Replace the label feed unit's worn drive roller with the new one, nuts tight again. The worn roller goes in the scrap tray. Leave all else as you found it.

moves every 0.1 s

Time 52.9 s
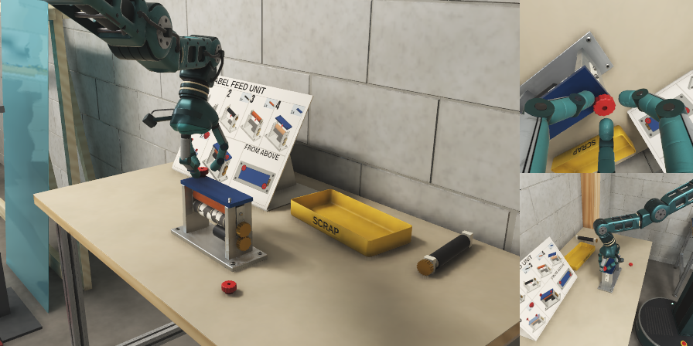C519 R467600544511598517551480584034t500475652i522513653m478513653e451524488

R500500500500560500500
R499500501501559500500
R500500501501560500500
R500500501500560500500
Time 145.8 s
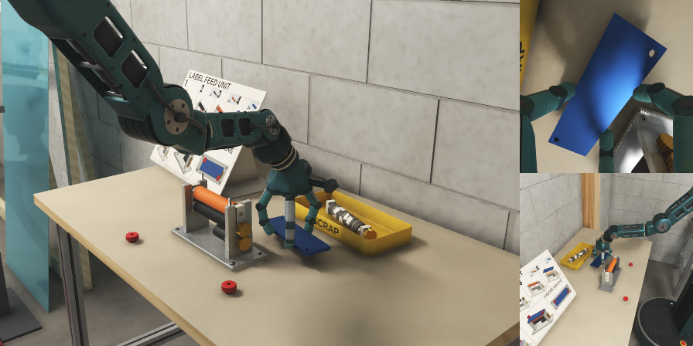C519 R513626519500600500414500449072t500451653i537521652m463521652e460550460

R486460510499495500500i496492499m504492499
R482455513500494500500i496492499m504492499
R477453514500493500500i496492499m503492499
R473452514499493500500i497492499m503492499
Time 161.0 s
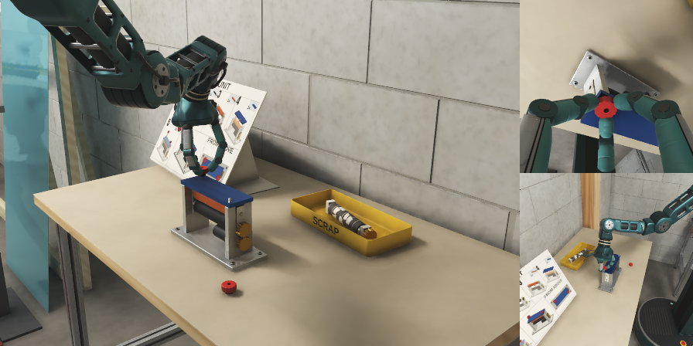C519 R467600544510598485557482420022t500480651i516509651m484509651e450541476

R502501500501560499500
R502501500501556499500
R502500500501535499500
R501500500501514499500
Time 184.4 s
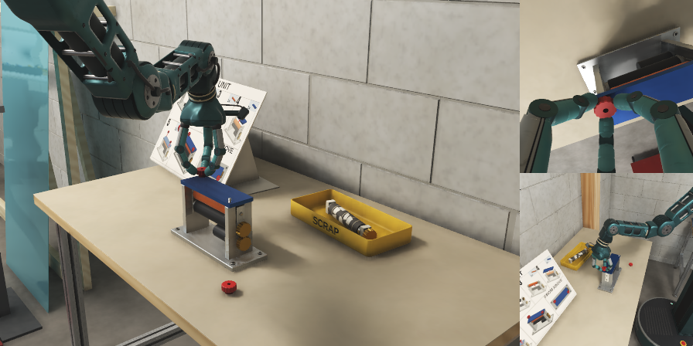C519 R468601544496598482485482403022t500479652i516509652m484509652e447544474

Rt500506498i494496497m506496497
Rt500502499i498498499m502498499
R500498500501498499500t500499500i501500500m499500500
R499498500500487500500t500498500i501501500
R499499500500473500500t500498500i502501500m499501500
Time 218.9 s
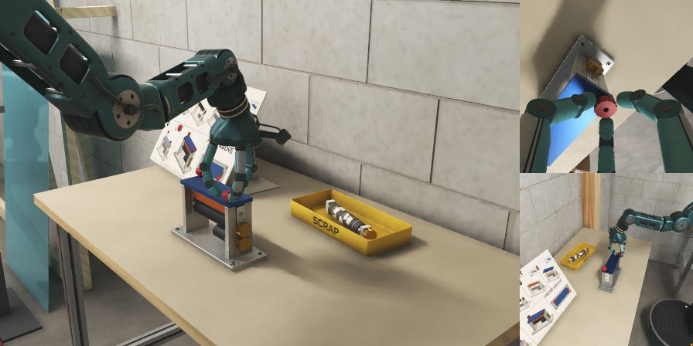C519 R484600507489598487435483426028t500478652i519511653m480511652e445544445

Rt500501500i499499500m501499500
Rt500503499i495497498m504497498
Rt500506497i492495495m508495495
Rt500508497i490494495m510494495
R500500500500502500500m508495496
R500499500500513500500t500507497
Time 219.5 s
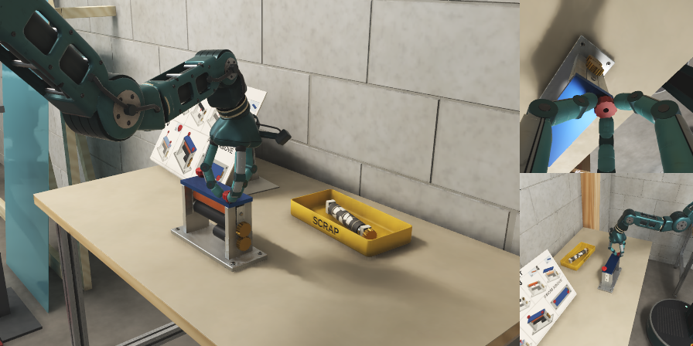C519 R484601507488598487434483427023t500479652i517510652m484510651e445544445

R500499499500527500500t500505497i493496496m506496497
R500499499500543500500t500504498i495497497m504497498
R500499499500554500500
R500499498500559500500t500505498
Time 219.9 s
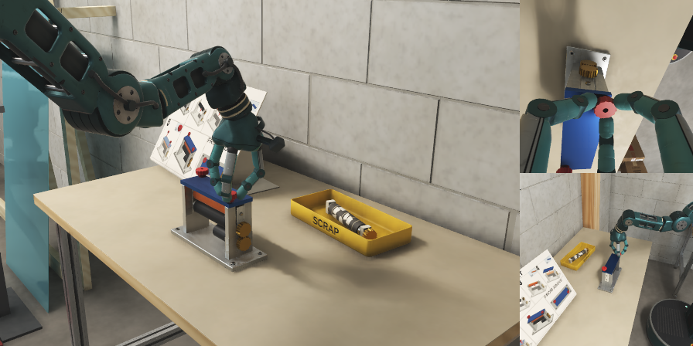C519 R484600507483598496405482474023t500478652i516510651m483510651e444543448

R500499498500560500500t500506498i494496497m506496497
R500500499499560500500t500507498i493495497m507495497
R500499499499560500500t500508497i493495497m508495496
R499499498499560500500t500507497m508495496
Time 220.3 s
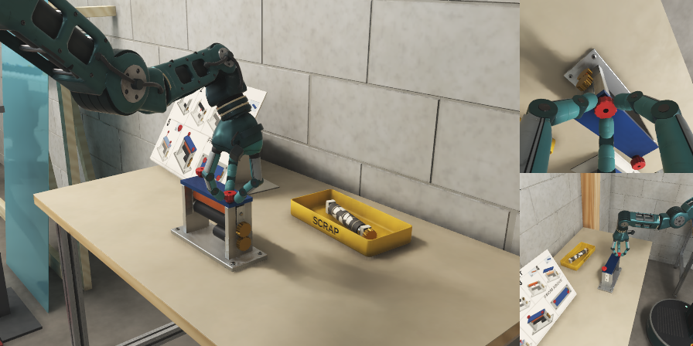C519 R484601507486598510419482557023t500479652i516509651m483510651e446536453

R499500499500560500500i492495496m508495496
R499499499500560500500m508494496
R499499499500560501500
R499499499500560501500
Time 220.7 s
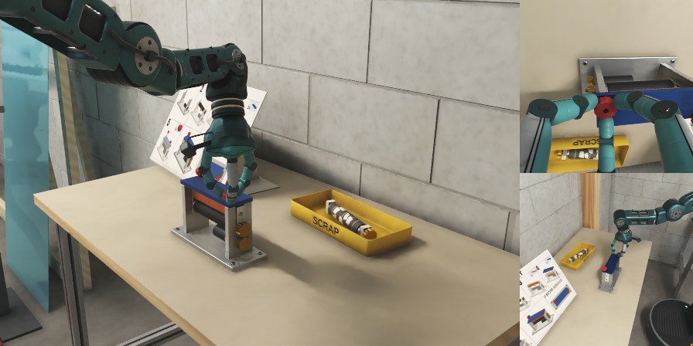C519 R484601507499598518493482598023t500479651i516509651m483510651e451527458

R498499499500560501500
R499499500500560500500
R499499500500560500500
R499499500500560501500
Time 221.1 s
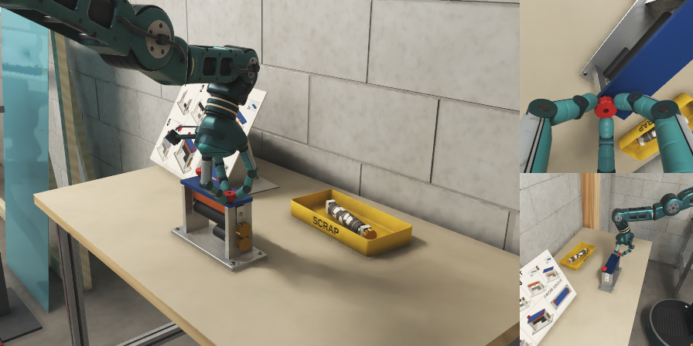C519 R484601507513598512571482568023t500480651i516509651m483510652e455523459

R499500500501560501500
R499500501501560500500
R500499501501560500500
R500500501501560500500
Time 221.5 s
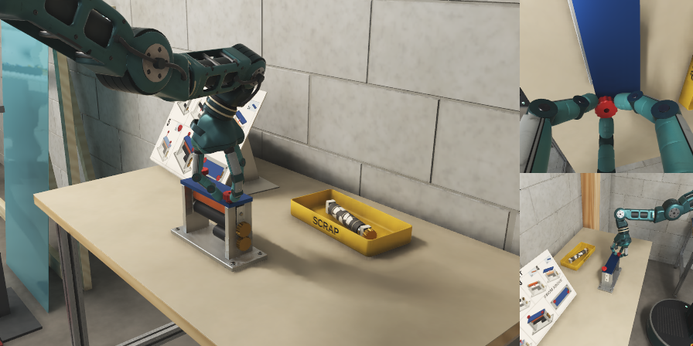C519 R484601507517598497598483489023t500480651i517510652m483510651e454531453

R500500501501560500500
R500500501501560499500
R501500501501561499500
R501500501501561499500
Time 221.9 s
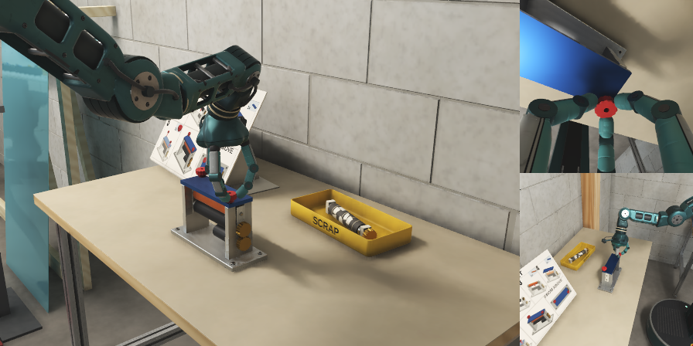C519 R484601507509598484554482418023t500479651i517510652m484509651e451539447

R501500500501561499500
R501500500500560498500
R501500500500556498500
R501499500501536498500i492494496m506495497
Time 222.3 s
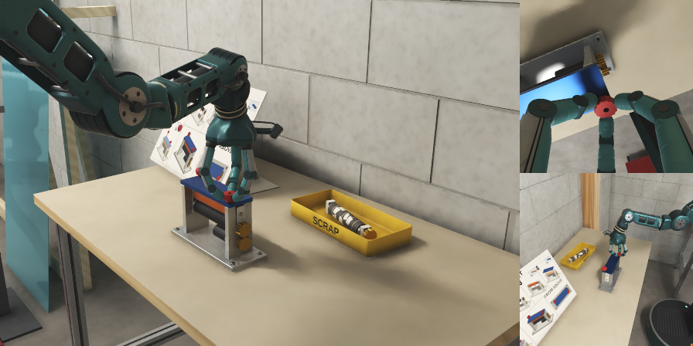C519 R484601507494598483473482406023t500479651i517510652m484509651e447543445

R501499500501514498500
hold
Rt500506498i494495497m505496497
Rt500504499i495496498m503497498
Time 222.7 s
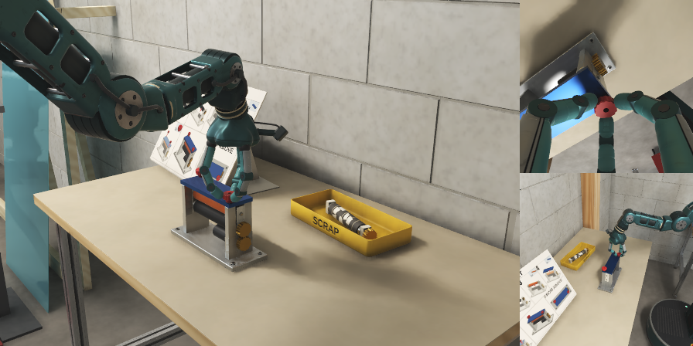C519 R484601507493598484461483410023t500479652i517510652m483510651e446544445

Ri495496498m504497498
R500499501i495496498m504496498
Ri495496497m504496498
Ri495496497m504496498
Ri495495497m504496498
Ri495495497m504496498
Ri495495497m504496497
Rt500502499i497498499m502498499
R500498500t500499500i499500500m501500500
R500498500500493500500i501501500m499500500
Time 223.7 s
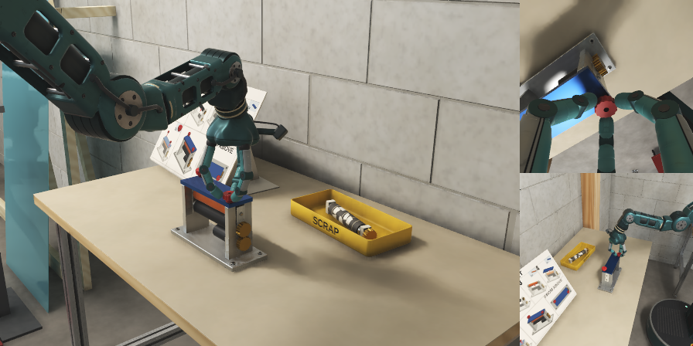C519 R484600507493599484462483409025t500478652i518510652m482510652e446544445

R500499501500480500500t500498500i501501500m499501500
R499500500500465500500t500498500i502501500m498501500
R499500499499451500500m498501500
R499499499499443501500i502501500m498501500
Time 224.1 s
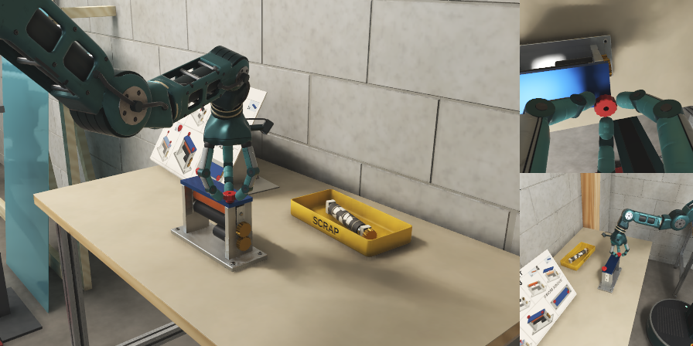C519 R484600507504598482517482403029t500476652i520511652m481511652e448543445

R499498500500440501500t500499500i502501500m498501500
R499499500501440501500t500499500i502501500m498501500
R500499500501440500500t500499500
R500499499500440500500i501501500
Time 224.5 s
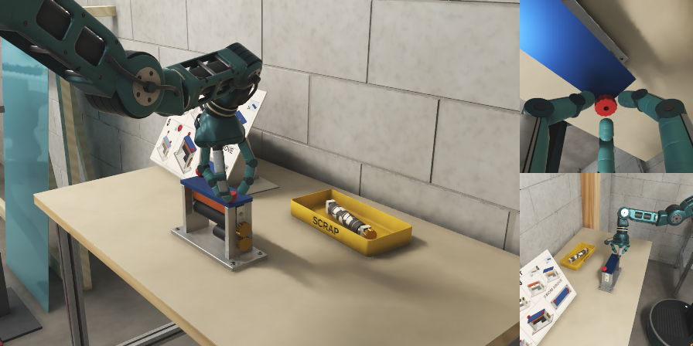C519 R484600507516598492586482452033t500475652i522512652m479512652e452537449

R500500499499440500500m499501500
R500500499500440500500t500499500
R500500499500440501500
R500500499499440501500
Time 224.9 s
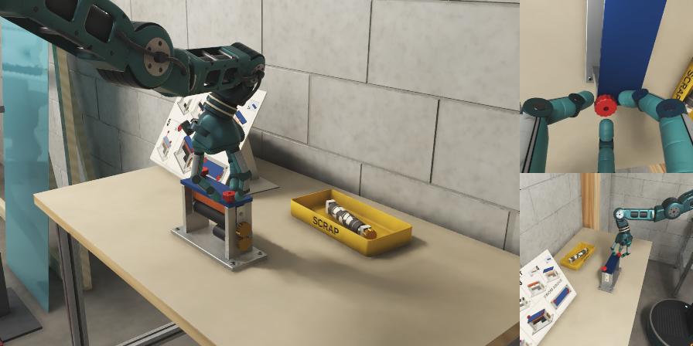C519 R484600507516598507592482536035t500474652i522513652m478513652e455528455

R500499499499440500500
R500499499500440500500
R500499499500440500500
R500499500500440500500
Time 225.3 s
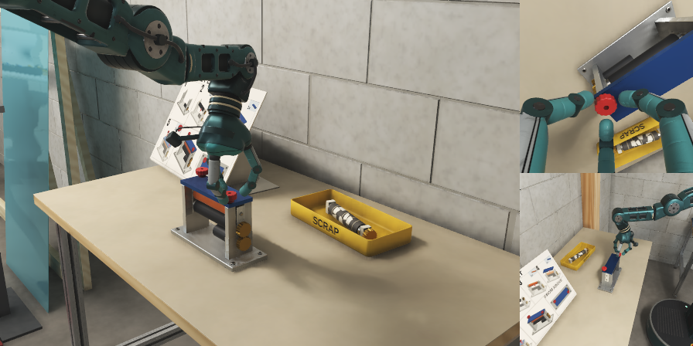C519 R485600507505598517531482593035t500474652i522513652m478513652e454523459

R500500500500440500500
R501500501500440499500
R501501500500440499500
R500500500500440499500
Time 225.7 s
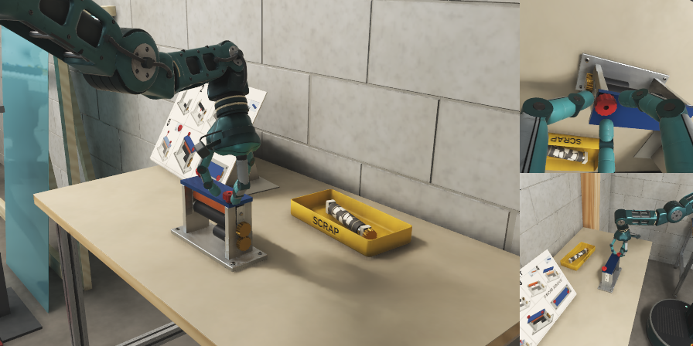C519 R485600507490598515448482583035t500474652i522513652m478513652e449530457

R500500501500440499500
R500501501500440499500
R500501500500440500500
R500501500500440500500
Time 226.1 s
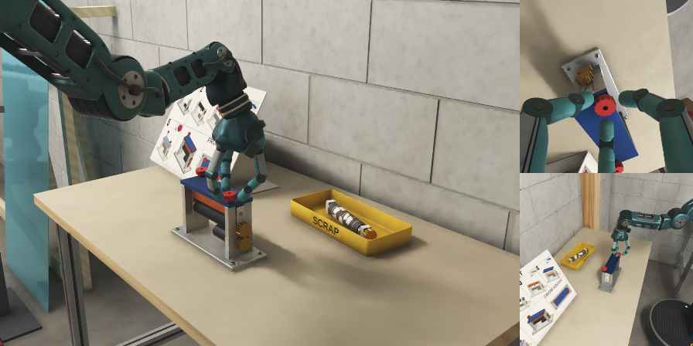C519 R484600507482598502402482512035t500474652i522513652m478513652e445539451

R500501501500440500500
R500502501500441499500
R500501501501440499500
R500501500501453500500
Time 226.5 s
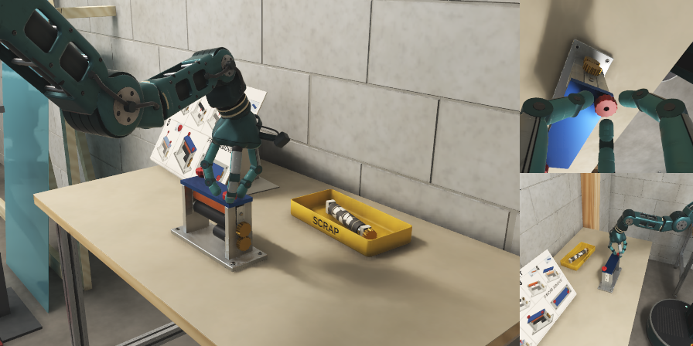C519 R484600508487598488427483434035t500474652i522513652m478513652e445543447

R501500500501477500500
R500501499500494500500
hold
R500500500
Rt500504500i496498500m503498500
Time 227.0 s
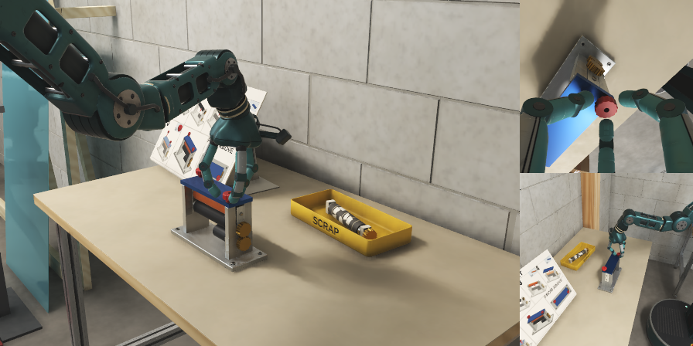C519 R485601507489599487435483426035t500474652i522513652m478513652e445544446

hold
Ri496498500
Rt500504500i496498500m503498500
Rt500504500m503498500
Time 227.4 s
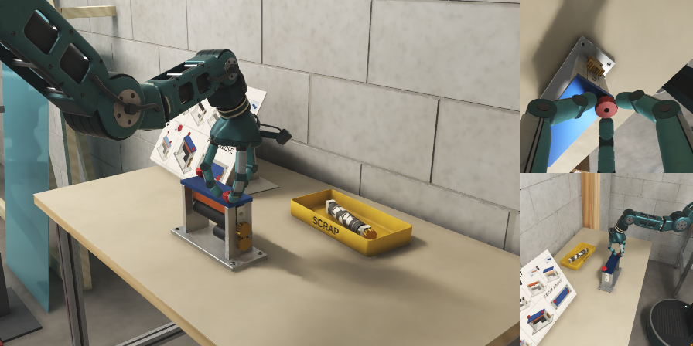C519 R485600507489599487435483426026t500479652i518510653m481511652e445544446

Rt500499500i499499499m500500501
Rt500502499i495497498m504498499
Rt500505498i492495496m507496497
R500500500500507500500t500504498i494497497m505497497
R500500500500520500500i494496497m505497497
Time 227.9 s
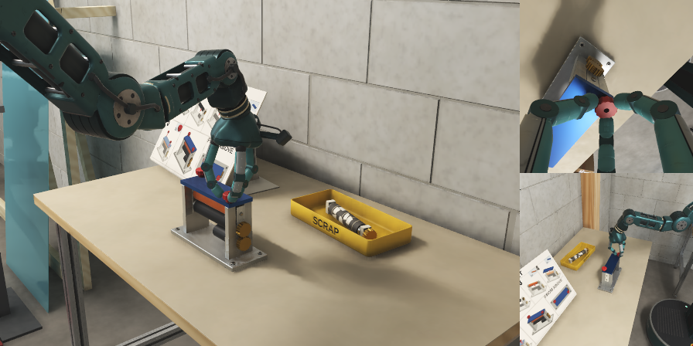C519 R485601507488599488430483431023t500480652i516510652m483510652e445544446

R500500499500536500500t500504498i493496497m506497497
R500500499500549500500
R500500499500557500500t500505498i492495496m507496497
R500500499500560500500t500506498i491495496
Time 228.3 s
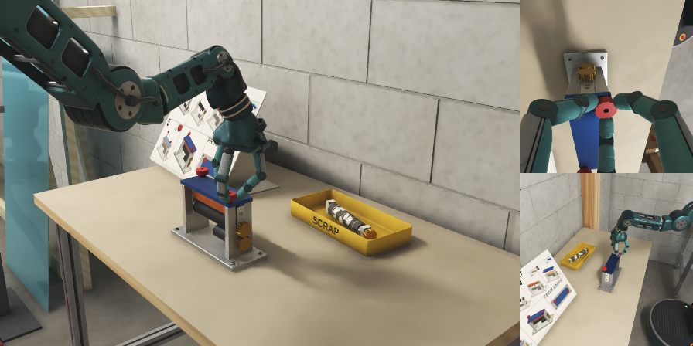C519 R485601507482598500402482495022t500480651i516509652m483510652e445542448

R499500499500560500500t500507497i490494495m508495496
R499499499499560500500
R499499499499560500500
R499500500500560500500
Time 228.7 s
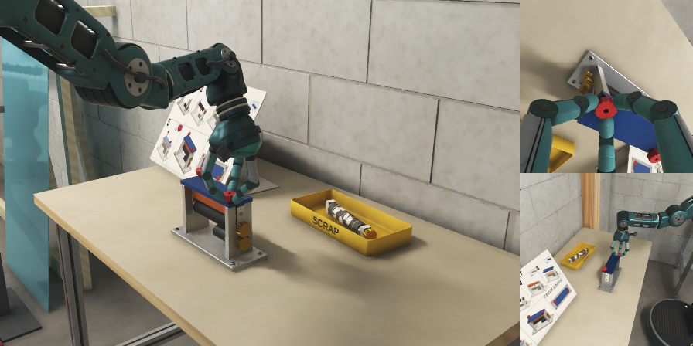C519 R484601507489598513434483573022t500480651i516509652m483510652e447535454

R499499500500560500500
R499499500500560500500
R499500500500560501500
R499499500500560501500
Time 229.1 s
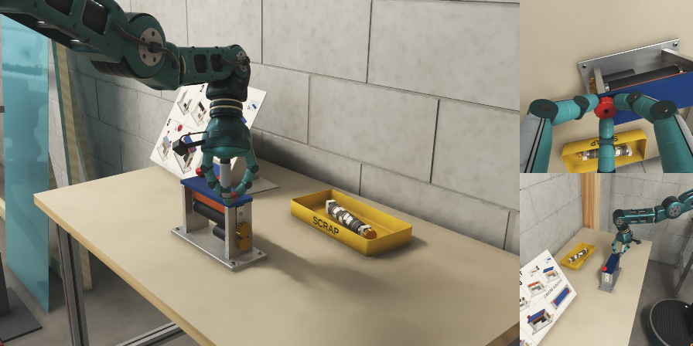C519 R484601507503598518514482597022t500480651i516509652m483510652e452525459

R499499500500560501500
R499499500500560500500
R500500500500560500500
R500500500500560500500
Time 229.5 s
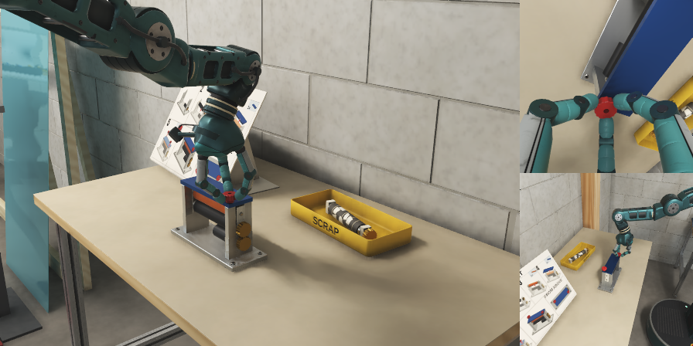C519 R484601507515598509584482551022t500481651i516509652m483510652e455523458

R500500500500560500500
R500500500501560500500
R500500500501561500500
R501500500501561500500
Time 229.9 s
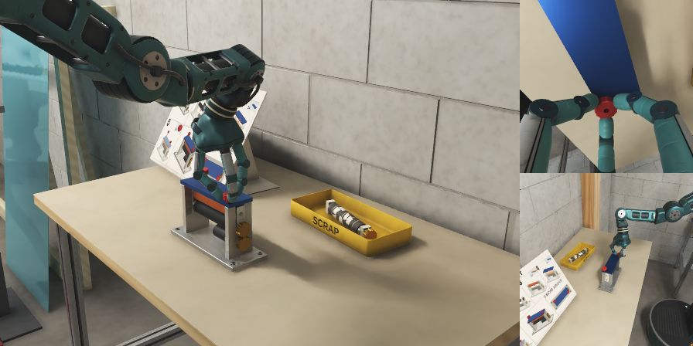C519 R484601507517598493593482468022t500481651i516509652m483510652e454532452

R501500500501560500500
R501500500501560500500
R501500500500560499500
R501500499500561499500
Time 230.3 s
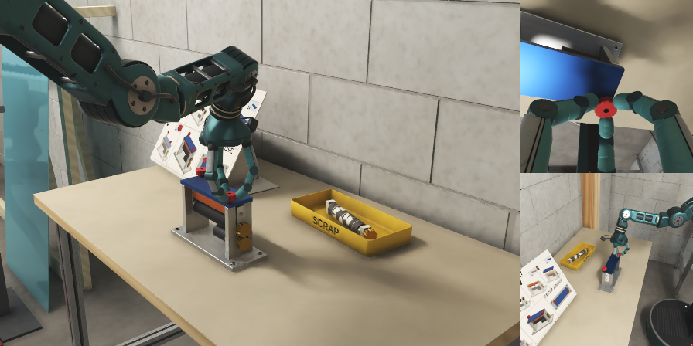C519 R484601507505598483534482408022t500480651i516509652m483510652e450540447

R501500499500560499500
R501500499500560499500
R500500499500547498500
R500500500500524498500
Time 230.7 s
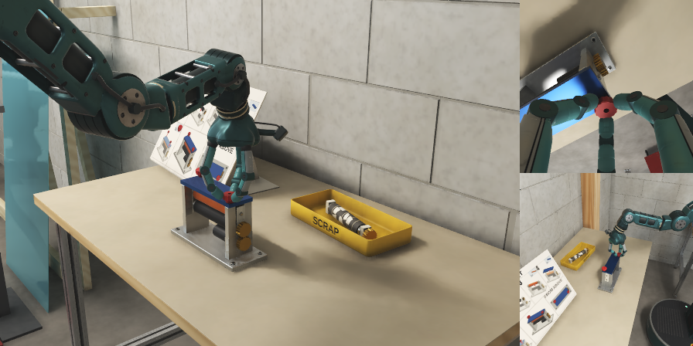C519 R485601507492598484463482409022t500480651i516509652m483510651e447544445

hold
hold
R499499500t500505498i492496496m506496497
R499499500500498499500t500502499i497498499m502499499
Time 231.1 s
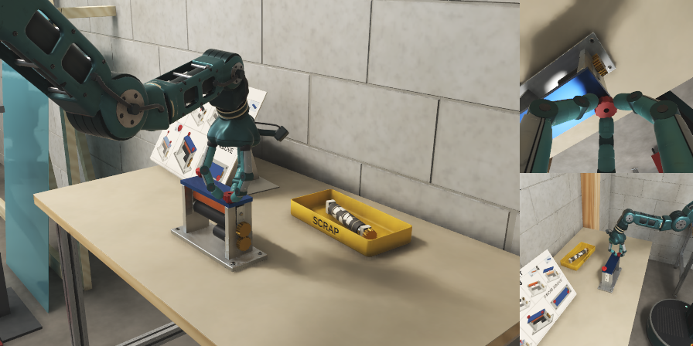C519 R485601507492598484461482410022t500480651i516509652m483510651e446544445

R499499500500487499500t500499500i501500500m499500500
R499499499500473499500m499501500
R499499499500458499500t500498500i501501500m498501500
R499499499500447500500t500498500i501501500m497501500
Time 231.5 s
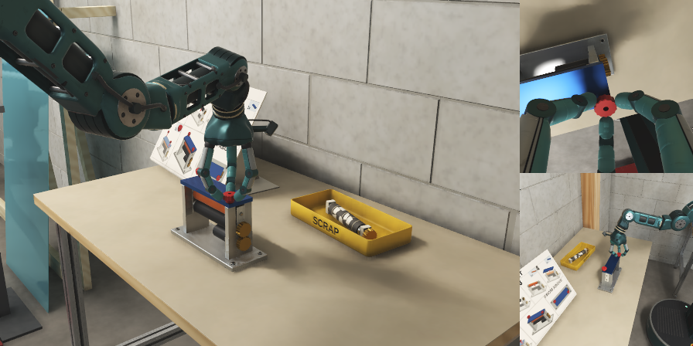C519 R484601507501598483505482402027t500478652i518511653m482511652e447543445

R499499500500442500500i502501499
R500498500500441500500t500499500
R500499499500442500500t500501500
R500499500500442501500t500501500
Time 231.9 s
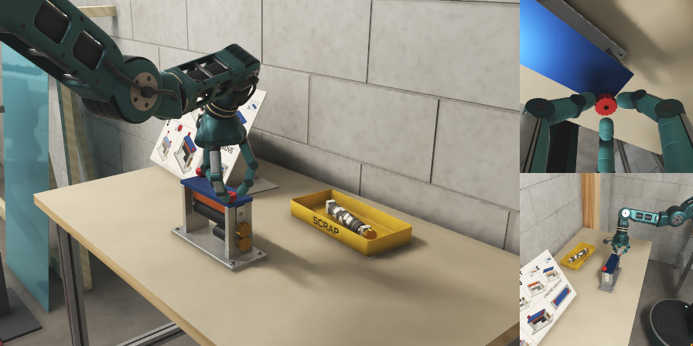C519 R484600507514598489578482439029t500477652i520511651m480512652e451539448

R500500500500442501500t500499500i502501500m499501500
R500500499500442500500t500498501i502501501m498501501
R500500499500442500500t500497501i502501501
R500499499500441500500
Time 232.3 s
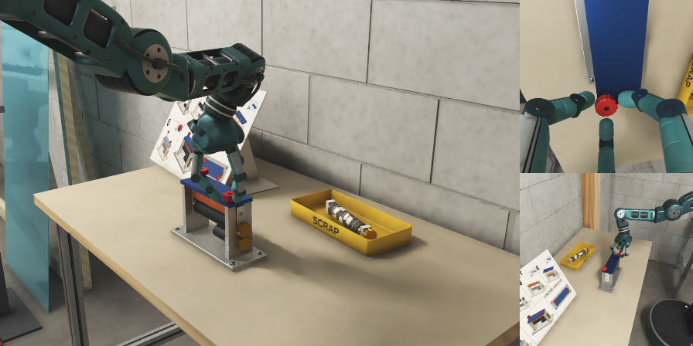C519 R484600507517598504597482519033t500475652i522512652m478513652e454530454

R500499499500441500500
R500499499499442500500
R500499500499442500500
R500500500500442500500
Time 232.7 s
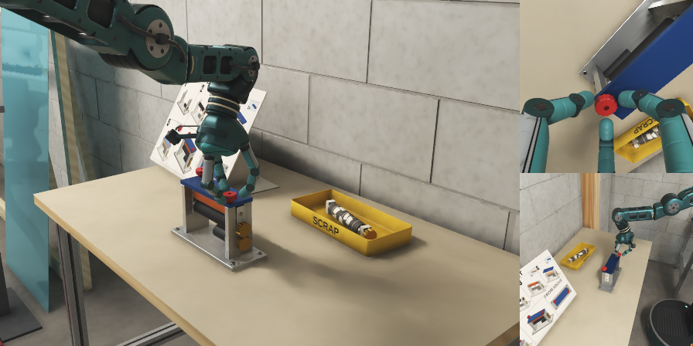C519 R484600507509598515549482586034t500475652i522513652m478513653e455522459

R501500499500442500500
R501500499500442500500
R500500501500442499500
R500501500499442499500
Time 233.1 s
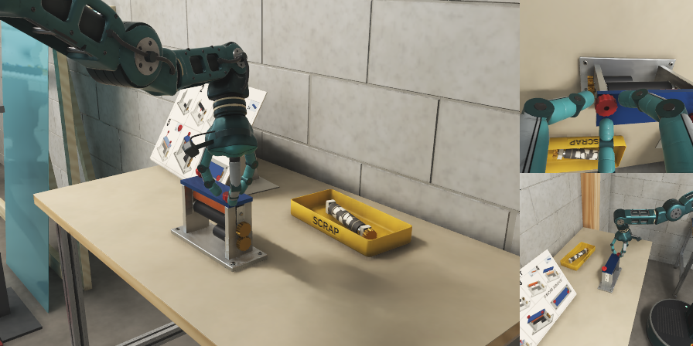C519 R484600507494598517468482593034t500475652i522513652m478513653e451528458

R500501500499442499500
R500501501500441500500
R500502501500441500500
R501502500500446499500
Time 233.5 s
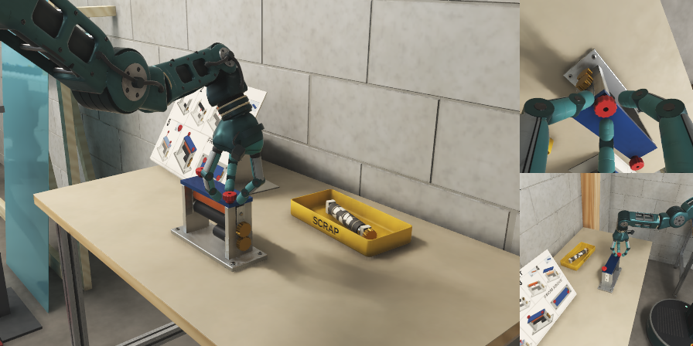C519 R484601507484598506409482537034t500475652i522513652m478513653e446536453

R501501500500466499500
R500500500500487500500
hold
hold
hold
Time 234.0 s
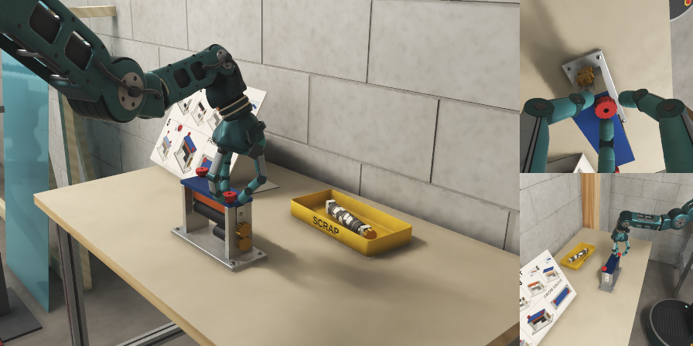C519 R485601507483598503403483517034t500475652i522513652m478513653e445539451

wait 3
R499501500
hold
R500500500
hold
Rt500505500i496498500m504497500
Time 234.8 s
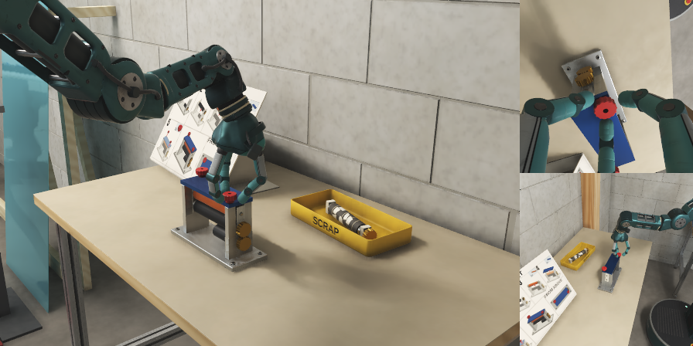C519 R484601507483598503403483518034t500475652i522513652m478513653e445539451

hold
Rt500505500i496498500m505497500
Rt500501499i498499499m502499499
Rt500504498i495497497m505497497
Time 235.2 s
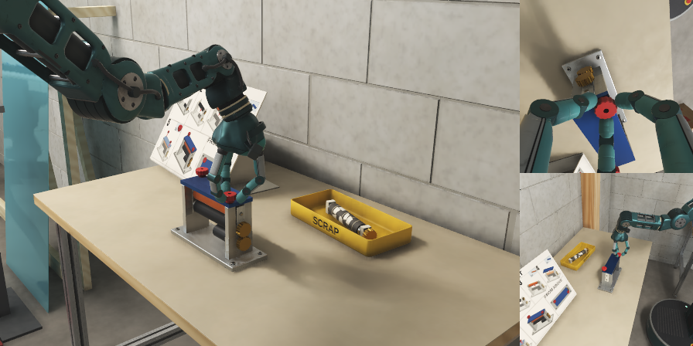C519 R484601507483598503403483518025t500479652i518510652m482510653e445539451

Rm506497497
R500500499500507500500i497498499m504497498
R500499499501519500500t500504499i496498499m505497498
R499499499501534500500t500505498i495497498m506496497
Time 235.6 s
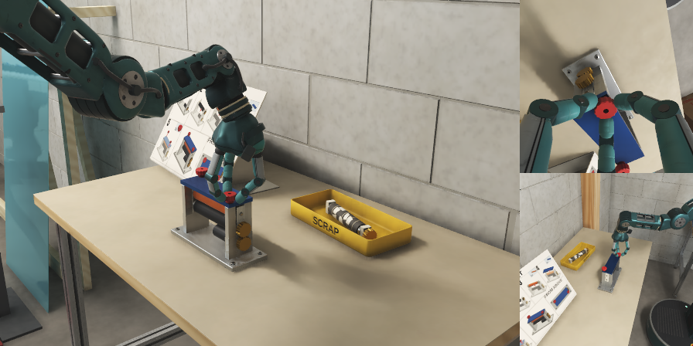C519 R484601507484598507408482535023t500479652i516509651m483510652e445539451

R499500499500548500500
R499500499499556500500t500506498
R499499499499558500500i494496497m508495496
R499499499500558500500t500507497i493496497m509495496
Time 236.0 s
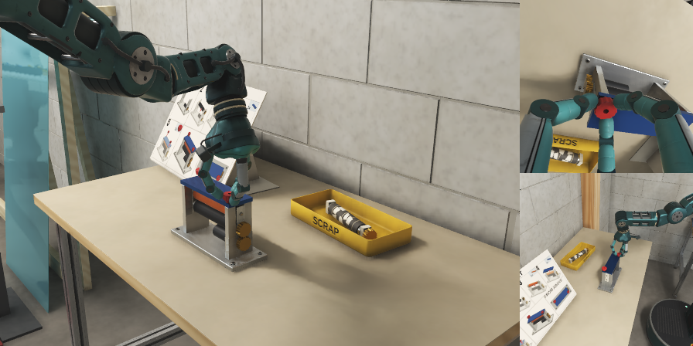C519 R484601507494598516462483591022t500480652i516509651m483510652e449531456

R499499499500558500500
R499499499500558500500t500507497m509494496
R499499500500559501500i493495496
R499499500500558501500
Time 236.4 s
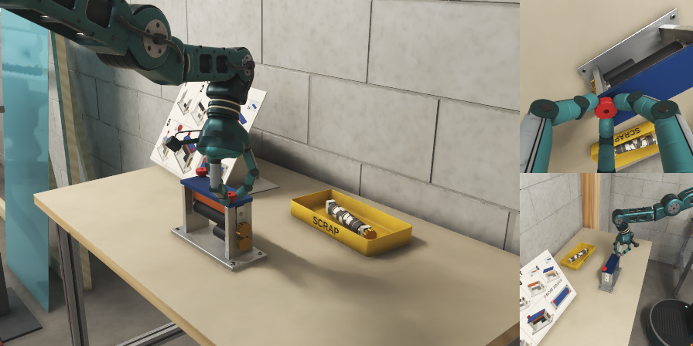C519 R484601507508598516543482588022t500480652i516509651m483510652e453522460

R499499500500558500500
R499499500500558500500
R500499500500559500500
R500499500501559500500
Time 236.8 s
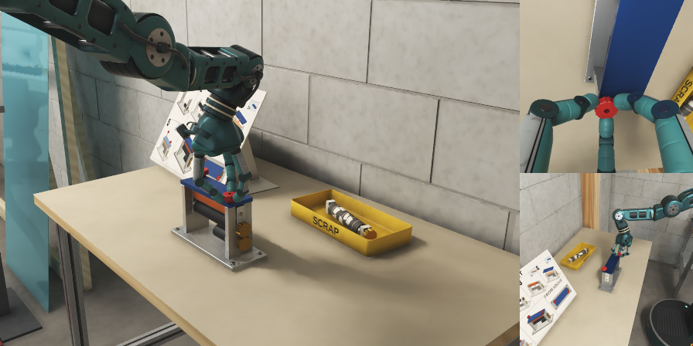C519 R484601507517598503595482526022t500481652i516509651m483510652e455525457

R500499501501559500500
R501499501501559500500
R502499500501559500500t500505498i491495496m510494495
R502499500501559499500
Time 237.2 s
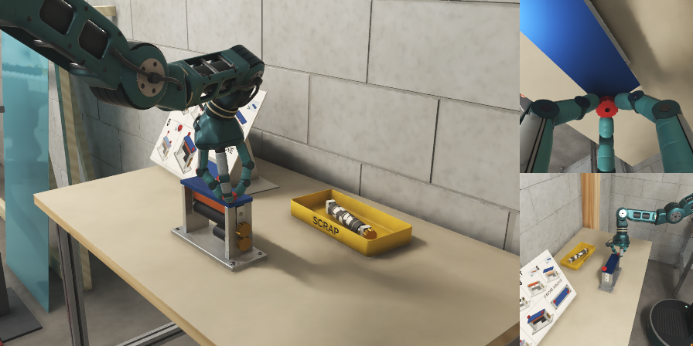C519 R484601507514598489582483445022t500481651i518510652m483510652e453534451

R502500500501559499500
R502500500501559499500i490494495
R502500500501559499500m508495496
R503500500500559498500
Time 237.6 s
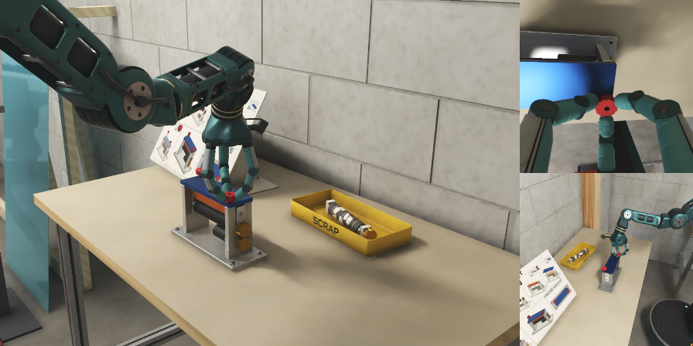C519 R484601507501598482512483402022t500480652i517510651m484509651e449541446

R502500500500559499500
R502500500500546498500
R502500500500523498500
R501500500500507499500
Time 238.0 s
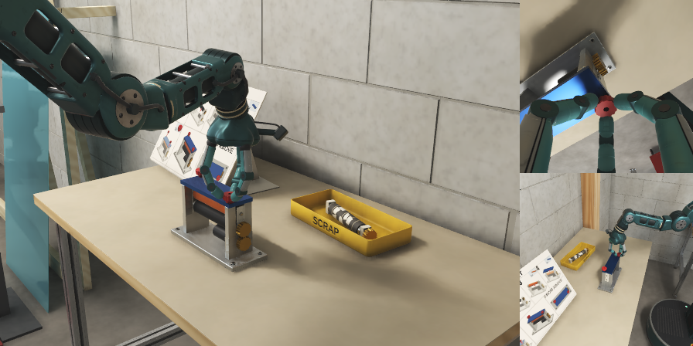C519 R484601507493598484462483409022t500480652i516509651m484509652e446544445

hold
hold
Rt500503499i496497498m504498498
R500500500t500499500i500500501m501500500
